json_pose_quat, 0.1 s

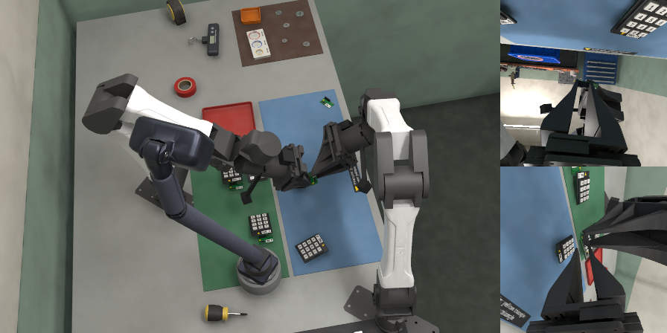R 251 -8 98, -50 68 -54, -42 36 83, 15. L 223 9 95, 57 -64 -52, 78 62 10, 17. Camera -444 -389 1316, 43 36 -83, 54 -84 -8
{"right": {"position": [0.251, -0.008, 0.098], "rotation": [0.120, 0.324, -0.817, -0.462], "gripper": 0.015}, "left": {"position": [0.223, 0.009, 0.095], "rotation": [0.461, 0.398, 0.774, -0.174], "gripper": 0.017}}

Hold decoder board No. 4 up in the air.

{"right": {"position": [0.252, -0.007, 0.098], "rotation": [0.119, 0.324, -0.817, -0.463]}, "left": {"position": [0.223, 0.009, 0.094], "gripper": 0.007}}
